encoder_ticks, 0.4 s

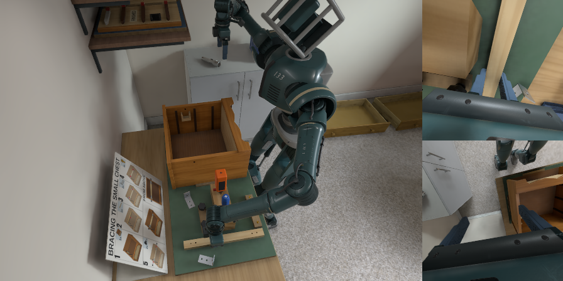R joints 129 71 -88 128 -54 112 -115, 276 -274 1217, -1 0 -100, 0 100 0, 110. L joints 72 64 -103 73 -89 59 -171, 452 472 814, 0 0 -100, 1 100 0, 29. Torso joints 453. Base. Camera 533 853 1850, -12 -66 -75, -98 18 0
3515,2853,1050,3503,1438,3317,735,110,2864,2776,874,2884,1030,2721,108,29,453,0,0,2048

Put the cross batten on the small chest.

3515,2853,1050,3503,1438,3317,735,110,2928,2826,897,2956,1016,2804,129,21,453,0,0,2048
